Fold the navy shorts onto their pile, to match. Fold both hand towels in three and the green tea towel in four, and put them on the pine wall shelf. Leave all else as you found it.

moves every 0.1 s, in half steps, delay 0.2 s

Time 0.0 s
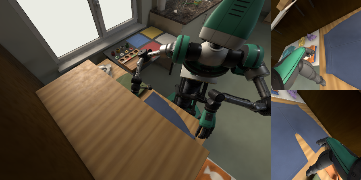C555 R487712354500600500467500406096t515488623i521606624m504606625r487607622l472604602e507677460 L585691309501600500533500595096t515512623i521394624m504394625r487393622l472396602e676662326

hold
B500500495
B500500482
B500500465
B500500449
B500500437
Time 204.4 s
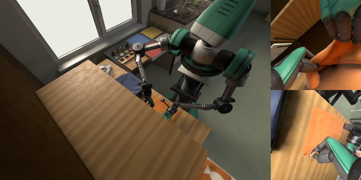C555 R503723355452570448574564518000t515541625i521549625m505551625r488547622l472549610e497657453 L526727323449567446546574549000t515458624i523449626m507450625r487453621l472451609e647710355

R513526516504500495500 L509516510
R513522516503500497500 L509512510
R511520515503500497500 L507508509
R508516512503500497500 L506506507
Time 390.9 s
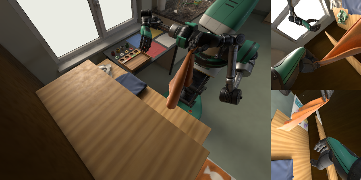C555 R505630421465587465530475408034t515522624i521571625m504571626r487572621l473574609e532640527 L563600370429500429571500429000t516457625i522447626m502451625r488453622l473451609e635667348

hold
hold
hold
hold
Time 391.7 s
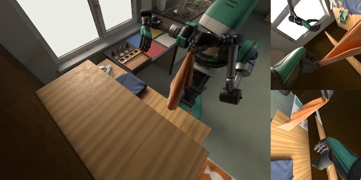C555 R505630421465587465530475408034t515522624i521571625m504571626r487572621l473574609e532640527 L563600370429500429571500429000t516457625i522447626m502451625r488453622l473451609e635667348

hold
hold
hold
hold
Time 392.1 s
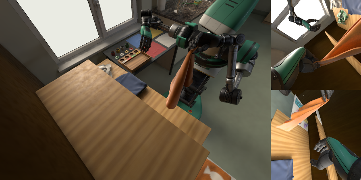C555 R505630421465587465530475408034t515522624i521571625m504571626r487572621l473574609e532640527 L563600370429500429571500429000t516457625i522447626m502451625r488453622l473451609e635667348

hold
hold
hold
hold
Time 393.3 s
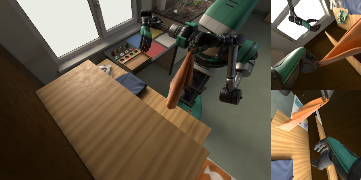C555 R505630421465587465530475408034t515522624i521571625m504571626r487572621l473574609e532640527 L563600370429500429571500429000t516457625i522447626m502451625r488453622l473451609e635667348

hold
hold
hold
hold
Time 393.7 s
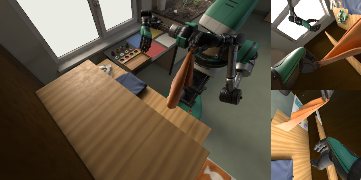C555 R505630421465587465530475408034t515522624i521571625m504571626r487572621l473574609e532640527 L563600370429500429571500429000t516457625i522447626m502451625r488453622l473451609e635667348

hold
hold
hold
hold
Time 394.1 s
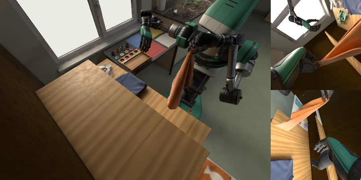C555 R505630421465587465530475408034t515522624i521571625m504571626r487572621l473574609e532640527 L563600370429500429571500429000t516457625i522447626m502451625r488453622l473451609e635667348

hold
hold
hold
hold
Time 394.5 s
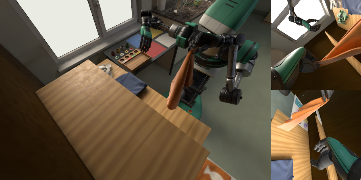C555 R505630421465587465530475408034t515522624i521571625m504571626r487572621l473574609e532640527 L563600370429500429571500429000t516457625i522447626m502451625r488453622l473451609e635667348

hold
hold
hold
hold
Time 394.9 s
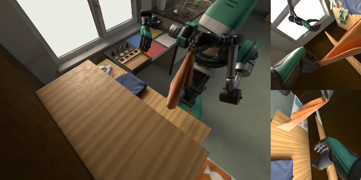C555 R505630421465587465530475408034t515522624i521571625m504571626r487572621l473574609e532640527 L563600370429500429571500429000t516457625i522447626m502451625r488453622l473451609e635667348

hold
hold
hold
hold
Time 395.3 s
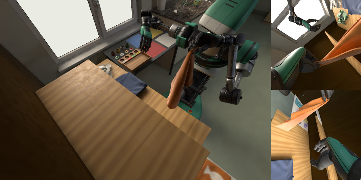C555 R505630421465587465530475408034t515522624i521571625m504571626r487572621l473574609e532640527 L563600370429500429571500429000t516457625i522447626m502451625r488453622l473451609e635667348

R498500495496502499500 L494500498
R495502490493506497500 L489500494
R492506482486510493500 L481500489500498500500
R488508476483514489500 L476498485
R486508469477518487500 L470498482
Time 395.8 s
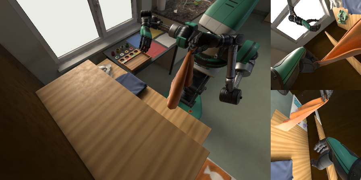C555 R504630420465586463527471408034t515522624i521571625m504571626r487572621l473574609e533640527 L562600369429499429571500429000t516457625i522447626m502451625r488453622l473451609e635667348

R485508465474520488500 L467498481500498500500
R488510463473520488500 L465500480
R490512464473520488500 L467500481499498502500e504492495
R492512465473520488500 L468500482499498502500e511484487
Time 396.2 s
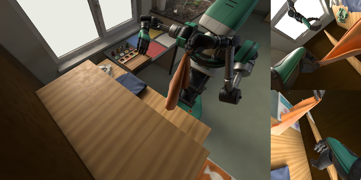C555 R501632413467582453513455412034t515522624i521571625m504571626r487572621l473574609e533642528 L556600365430500428572500430000t516457625i522447626m502451625r488453622l473451609e634666348

R496510464473520488500 L470498482500498500500e508484490
R500512466473520486500 L470498482500498500500
R501510468473522488500 L472498483
R504514472473522486500 L474500484500498500500
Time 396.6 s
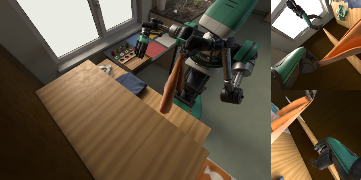C555 R500634405467575443496439421034t515522624i521571625m504571626r487572621l473574609e534644528 L549600361431500427573500431000t516457625i522447626m502451625r488453622l473451609e634664347

R508512473471520487500 L473500486
R512512474471520487500 L475500486500498500500
R517512478473520486500 L477498487499498502500
R520510480471520485500 L479498488
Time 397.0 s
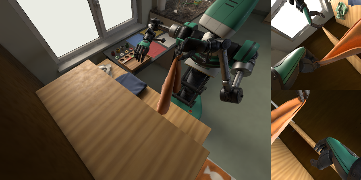C555 R501637399465567434480426436034t515522624i521571625m504571626r487572621l473574609e533644528 L543600358432500426574500432000t516457625i522447626m502451625r488453622l473451609e633663348

R522512481471518485500 L478498490500498500500e502488494
R525512479469516486500 L479500488e505482491
R528514476469516486500 L481500489e505482491
R533516476470514484500 L481500489e501490496
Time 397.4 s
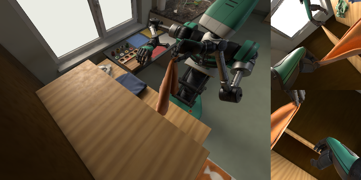C555 R505639394463557427464419454034t515522624i521571625m504571626r487572621l473574609e531643525 L539600356434500425575500434000t516457625i522447626m502451624r488453622l473451609e633661347

R536516473470514484500 L481500489
R536516473470514484500 L481498489499498502500
R536518471470516484500e467468422 L483498489
R536518471471516485500 L482498491
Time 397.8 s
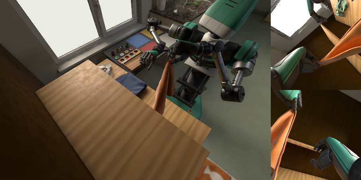C555 R512642388460543419451415479034t515522624i521571625m504571626r487572621l473574609e526639516 L534600353434500425575500434000t516457625i522447626m502451624r488453622l473451609e632659347

R537516469471516485500 L485500490
R535516468471516485500 L484500492
R535516468471516485500 L486498493500498500500e501486496
R535514470471516485500 L488498493e505480491
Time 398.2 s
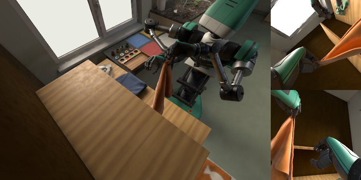C555 R519645383456532416442418500034t515522624i521571625m504571626r487572621l473574609e519635496 L531600351435499424576500435000t516457625i522447626m502451624r488453622l473451609e631658348

R535512470471514485500 L492498493e508482490
R534508472471514485500e500536402 L493500495e503492497
R531504473471516485500e505552412 L494498498e500494500
R528504476473512481500e508556428 L494500498
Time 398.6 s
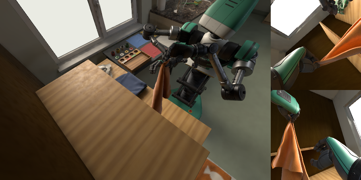C555 R526647376450519415435427522034t515522624i521571625m504571626r487572621l473574609e518638475 L528600349435499424576500435000t516457625i522447626m502451624r488453622l473451609e632655346

R525502478474508478500e512556440 L496500499
R524500477475504476500e514558452 L496498499
R526500476476504474500e519574454
R525498478473504475500e529594457 L498498499500498500500
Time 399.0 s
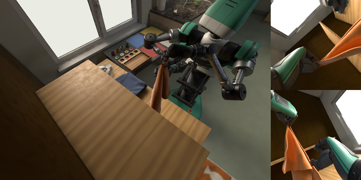C555 R532648371446510417428443539034t515522624i521571625m504571626r487572621l473574609e520650462 L527600349435500424576500435000t516457625i522447626m502451624r488453622l473451609e632655346

R523500479473504475500e538604461 L498500499
R521500478475504476500e546596462 L496500499
R523500479475504476500e551584459
R522498481475504476500e553570460 L498498499
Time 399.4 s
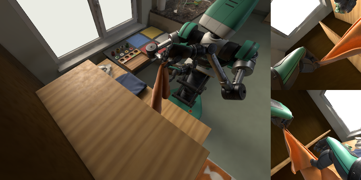C555 R537648367445506416421465550034t515522624i521571625m504571626r487572621l473574609e527669454 L527600348436500423577500436000t516457625i522447626m502451624r488453622l473451609e631654347

R522498481475504476500e555560461 L498498499
R520498480473504475500e557550462 L498498499
R520500480473504475500e557542462
R520500482476504474500e556534463
